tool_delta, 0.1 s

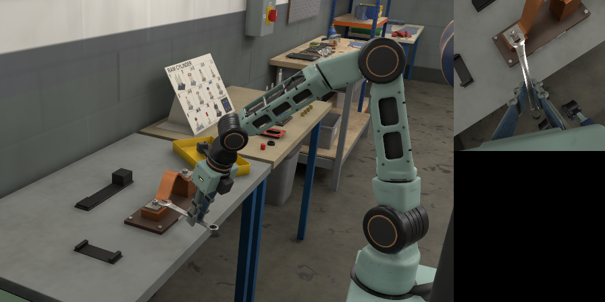R -38 632 1126, -27 93 25, 68 0 74, 16. Base. Camera 704, 2 37 93, 100 -7 0

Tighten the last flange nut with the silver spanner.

R509497504500501500484 B500500500
